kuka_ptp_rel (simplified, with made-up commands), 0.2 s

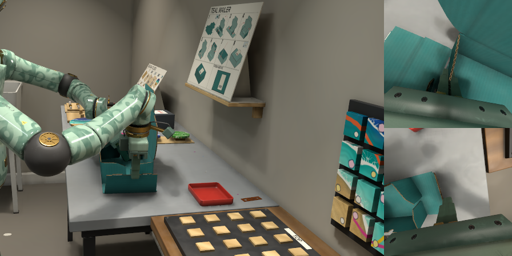R joints 61 43 -47 100 117 -127 95, 504 -235 76, 2 15 -99, -8 -99 -15, 0. L joints 79 27 -91 105 71 -102 122, 533 98 18, 51 8 -86, 14 -99 0, 2. Torso joints 304. Base. Camera 293 -1301 468, 32 92 -23, 95 -31 7

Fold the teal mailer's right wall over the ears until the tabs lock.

R: PTP_REL {A1 -11.29, A2 2.86, A3 11.30, A4 -3.95, A5 -2.43, A6 9.09, A7 -16.92}
L: PTP_REL {A1 0.04, A2 0.25, A3 0.10, A4 -0.01, A5 -0.01, A6 0.31, A7 -0.33}
L: GRIP(0.0)
SET_torso({t1 -0.9})
